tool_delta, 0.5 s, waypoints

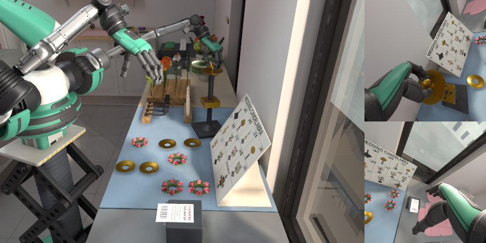R -118 274 808, -1 100 0, 94 1 -34, 96, tips 15 -12 123, 21 106 124, 4 106 125, -13 107 122, -28 104 102. L 141 399 1322, 2 100 -2, -77 3 63, 22, tips 16 -29 124, 24 -67 125, 6 -66 125, -10 -42 57, -22 -41 51. Base. Camera 743, 0 46 89, 100 -1 0

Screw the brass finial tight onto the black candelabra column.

R499499499499500500500 L502499500502502552485t499484495i499510497m500509497r500498499l500499499 B500500501
